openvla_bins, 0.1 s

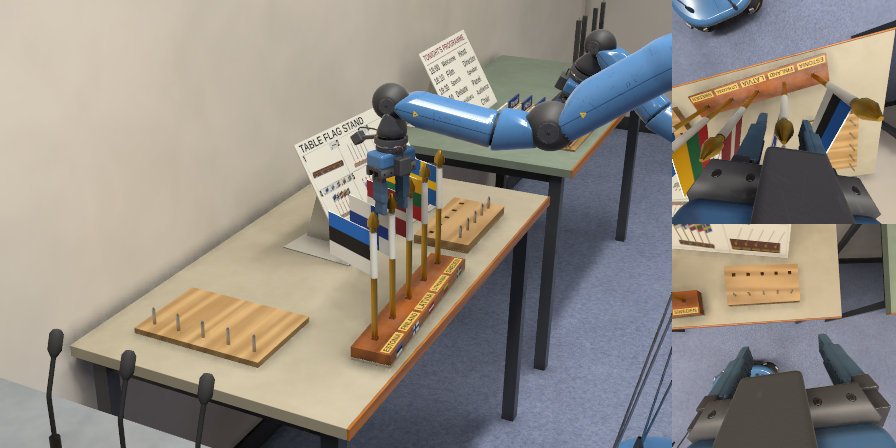R 558 -268 2522, -33 71 62, 37 -51 78, 94. L 116 -40 2093, 3 92 38, -78 26 -56, 46. Base. Camera 1865, -1 -92 -40

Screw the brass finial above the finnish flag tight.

128 128 128 128 128 128 255 128 128 128 128 128 127 18 128 128 128
